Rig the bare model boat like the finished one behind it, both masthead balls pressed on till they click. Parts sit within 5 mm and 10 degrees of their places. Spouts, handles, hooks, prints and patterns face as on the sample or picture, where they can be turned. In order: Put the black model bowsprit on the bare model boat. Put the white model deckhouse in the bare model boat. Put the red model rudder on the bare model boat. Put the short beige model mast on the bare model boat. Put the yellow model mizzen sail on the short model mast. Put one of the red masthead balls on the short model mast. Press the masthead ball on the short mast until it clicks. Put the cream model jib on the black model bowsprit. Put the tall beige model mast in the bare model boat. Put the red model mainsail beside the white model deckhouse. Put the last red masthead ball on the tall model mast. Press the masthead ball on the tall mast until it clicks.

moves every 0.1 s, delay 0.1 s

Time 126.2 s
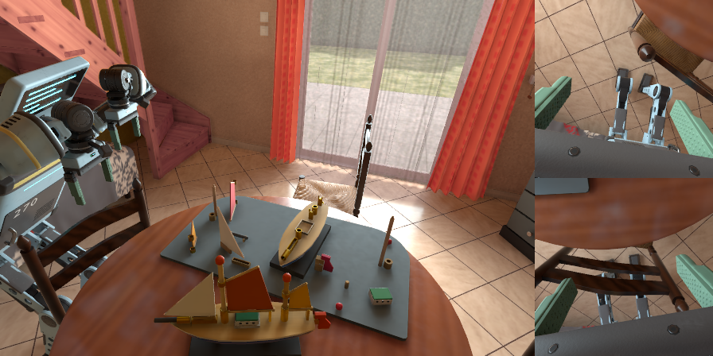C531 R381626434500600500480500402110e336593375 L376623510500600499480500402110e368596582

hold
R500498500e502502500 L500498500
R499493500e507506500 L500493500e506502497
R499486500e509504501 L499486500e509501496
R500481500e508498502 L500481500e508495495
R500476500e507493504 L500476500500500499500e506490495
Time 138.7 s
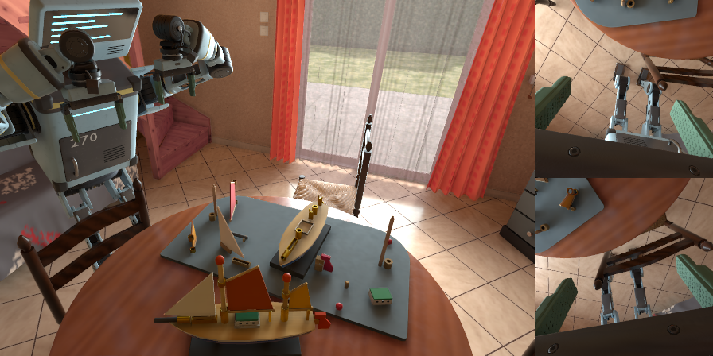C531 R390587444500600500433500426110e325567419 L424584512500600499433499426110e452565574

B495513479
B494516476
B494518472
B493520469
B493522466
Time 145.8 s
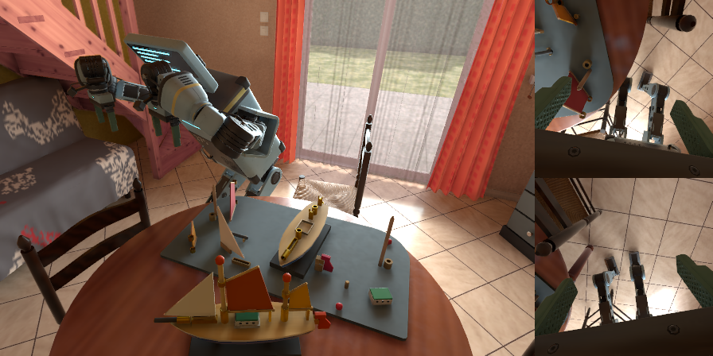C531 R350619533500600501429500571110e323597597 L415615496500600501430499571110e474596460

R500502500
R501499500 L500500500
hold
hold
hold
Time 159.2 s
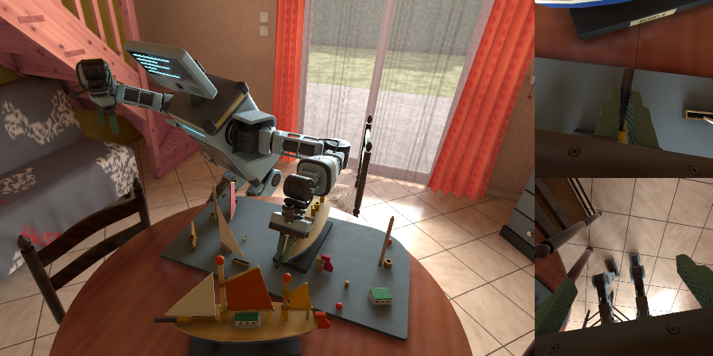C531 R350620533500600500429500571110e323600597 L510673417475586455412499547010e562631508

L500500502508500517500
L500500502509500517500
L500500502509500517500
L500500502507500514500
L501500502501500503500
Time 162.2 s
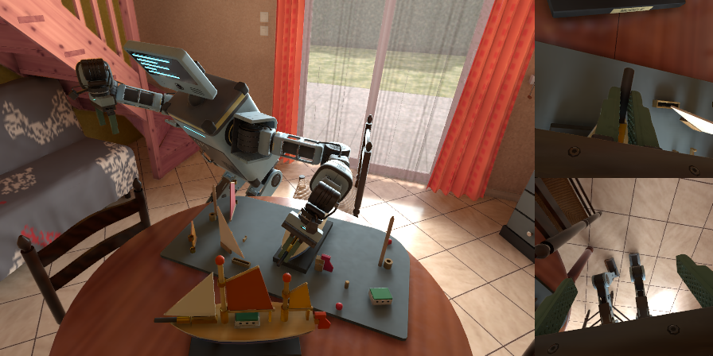C531 R350620533500600500429500571110e323600597 L511673418448580470418463544010e562635509

L501500502492500484500e502494505
L501500502492500483500
L501500502493500483500
L501500502493500484500
L501500501495500490500
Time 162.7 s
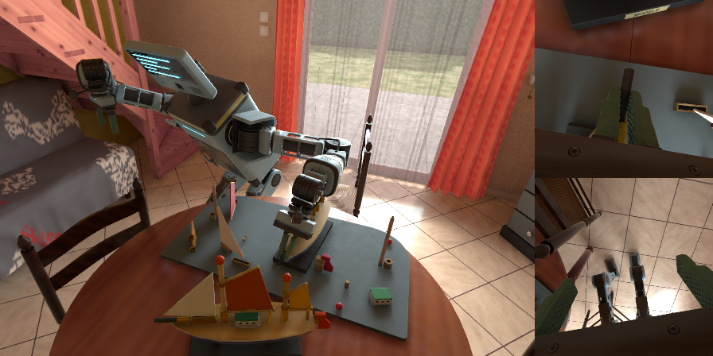C531 R350620533500600500429500571110e323600597 L511673419471586457412494547010e563631511

hold
hold
L501500501501500500518
hold
hold
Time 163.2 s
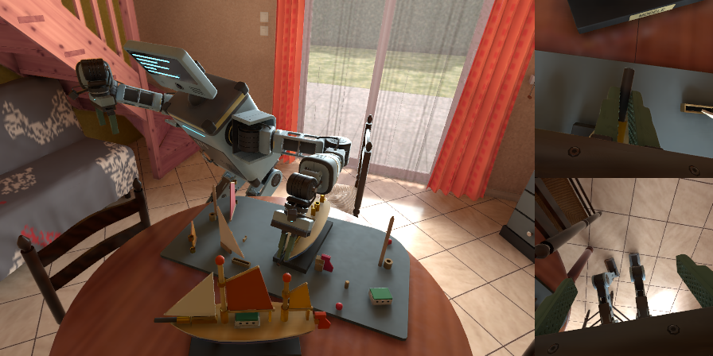C531 R350620533500600500429500571110e323600597 L511673419476586455412500547019e563630511

hold
L500499500
L500495502
L502490503500499500500
L507484501500492500500
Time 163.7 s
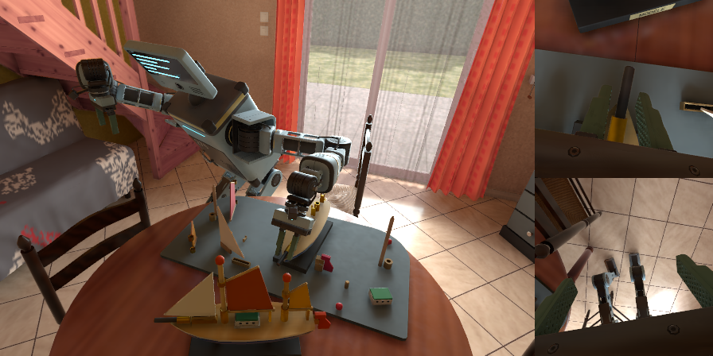C531 R350620533500600500429500571110e323600597 L511672419476586455412500547028e563630511

L514481497501484499533e500497499
L526486492502476499500e499497496
L535493489503471500500e498497493
L540500489503468500500e498495493
L541504489502467499500e497495491
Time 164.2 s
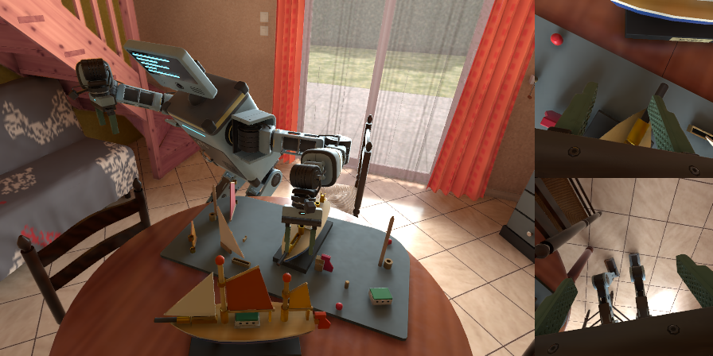C531 R350620533500600500429500571110e323600597 L524665416495588452400499510061e563628510

L540507489503466500500e496496488
L539508490503465501500e495496486
L538510491503465501500e494498484
L537510492502466501500
L536510492502466501500
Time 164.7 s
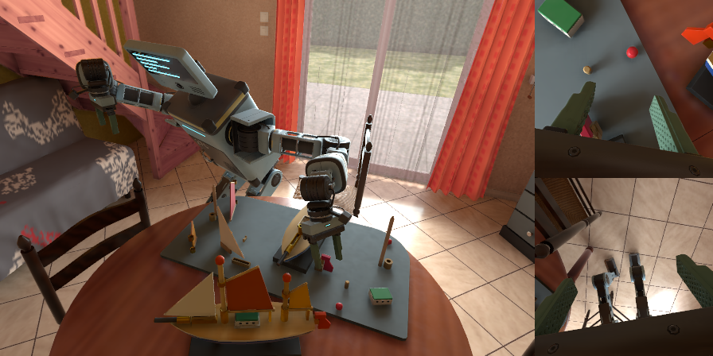C531 R350620533500600500429500571110e323600597 L545670410522590463415500448061e560626503

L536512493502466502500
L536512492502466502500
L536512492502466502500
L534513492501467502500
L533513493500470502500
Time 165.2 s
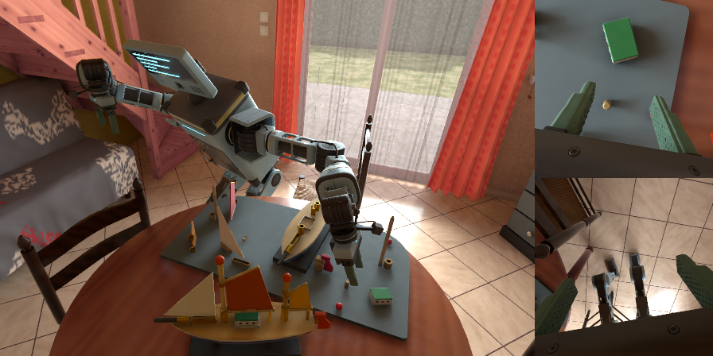C531 R350620533500600500429500571110e323600597 L565676405535593487463500407061e553626491

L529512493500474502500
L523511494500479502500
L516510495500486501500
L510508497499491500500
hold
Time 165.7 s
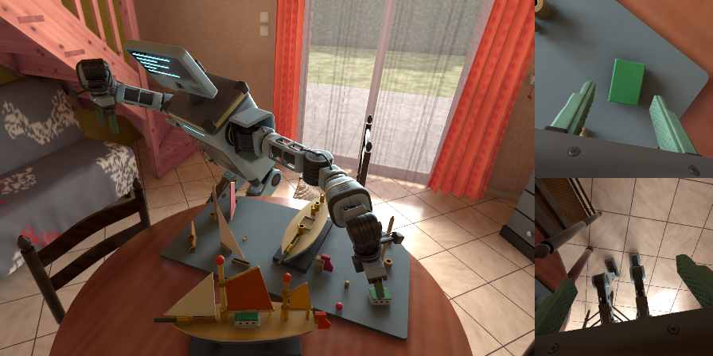C531 R350620533500600500429500571110e323600597 L577682401534594501502500400061e541628476

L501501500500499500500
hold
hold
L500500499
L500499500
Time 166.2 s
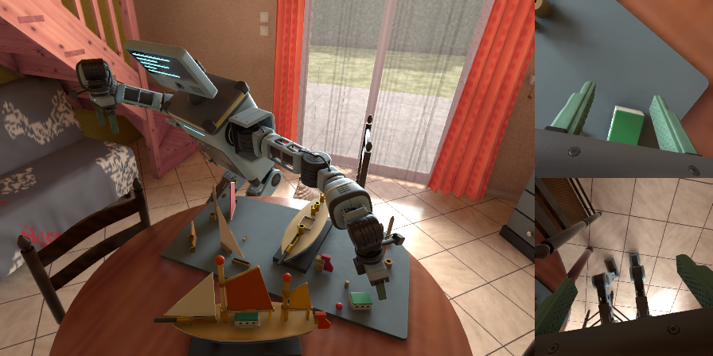C531 R350620533500600500429500571110e323600597 L578683401534594502505500400061e539628475

L499494499
L496489499
L487489495500501500500
L478492492
L472500490500502499500
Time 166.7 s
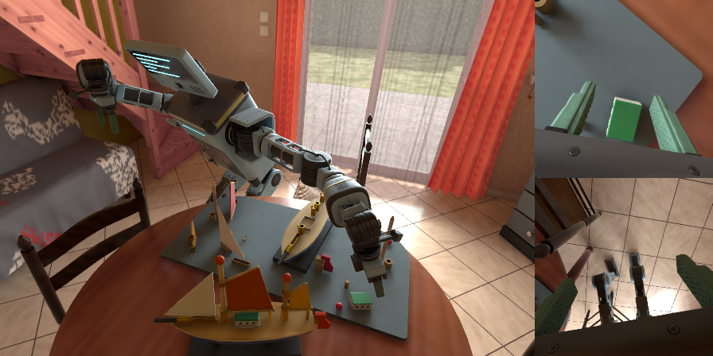C531 R350620533500600500429500571110e323600597 L574679400534594501504500400061e539628475

L472508490
L480511493500501500500
L488511496
L495507499
hold
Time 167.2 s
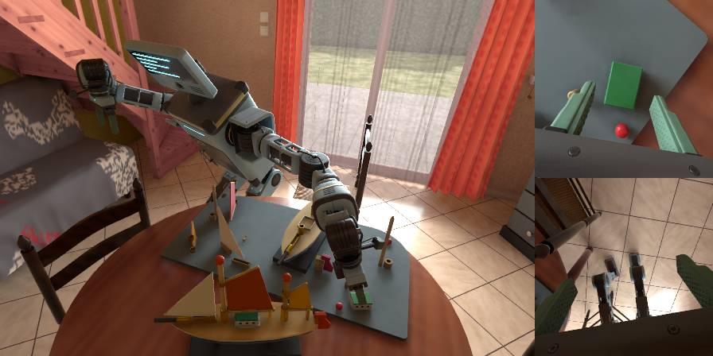C531 R350620533500600500429500571110e323600597 L563683396535594501502500400061e537629473

hold
L502504501499500500500
L504509501
L505513500
L505515500
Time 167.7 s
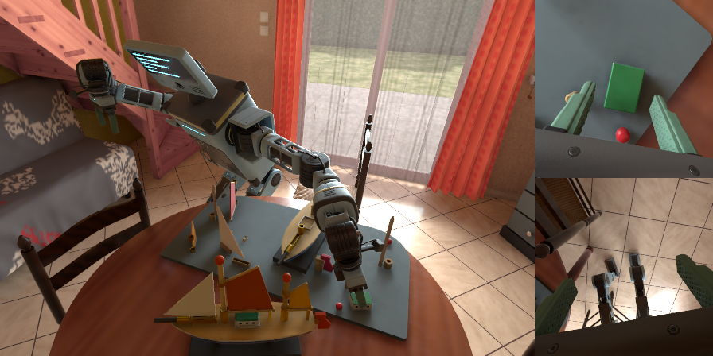C531 R350620533500600500429500571110e323600597 L564686397535594500502499400061e538629474

L504513500
L503509500500500501460
L502504500500500500460
L501501500500500500460
L500500500500500500460
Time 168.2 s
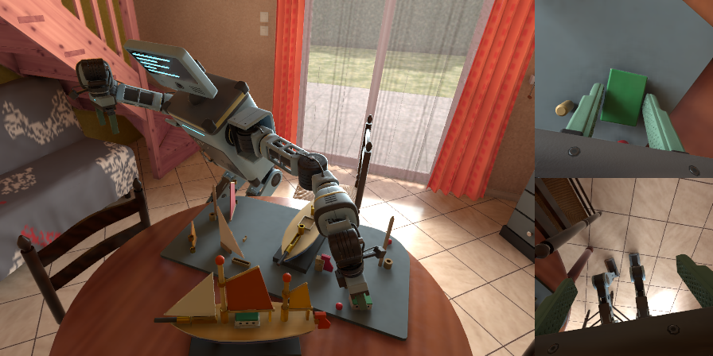C531 R350620533500600500429500571110e323600597 L566691397535594500502499400039e536630473

L500500500500500500490
L500500500500500500490
L500499501500500500490
L500494501500502500500
L500486501500505500500
L498475503500512500500
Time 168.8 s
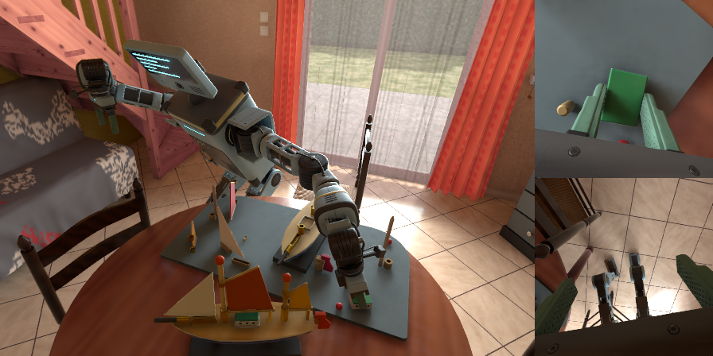C531 R350620533500600500429500571110e323600597 L566690397535594500502499400038e537629473

L496466507500520500500e524495524
L492463515499526501500e531497534
L488464523500529501500
L483468531500532500500
L480472537500535500500
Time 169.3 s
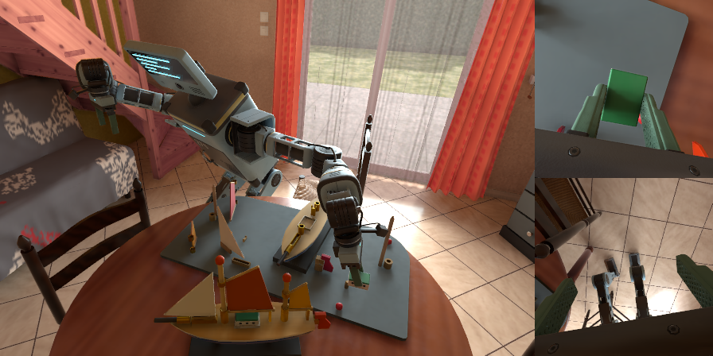C531 R350620533500600500429500571110e323600597 L563673403531594486463498407038e551627488

L478477540501537501500e524501552
L477481542501537501500e519504549
L475486543501537501500e515505549
L475489544501537501500e511506547
L474490545501538501500e507508543
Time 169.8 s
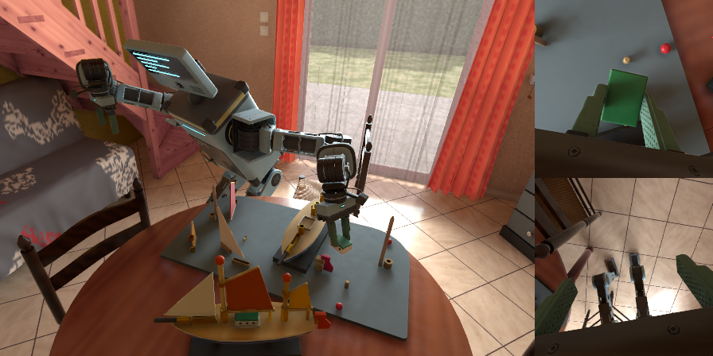C531 R350620533500600500429500571110e323600597 L552661425516594469413498450038e564627514

L474492546500538501500e505511544
L473496548500537501500e502514542
L473501549501536501500e499517538
L476509543501532500500
L481516533501526501500
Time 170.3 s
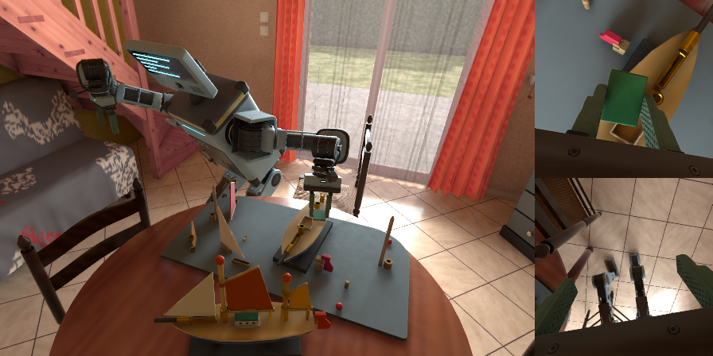C531 R350620533500600500429500571110e323600597 L539657451493594466401499517038e567634538

L488519521501519501500
Re500500500 L494517510501513501500e497518507
L498511503500507500500e497518498
L500505500500502500500
hold
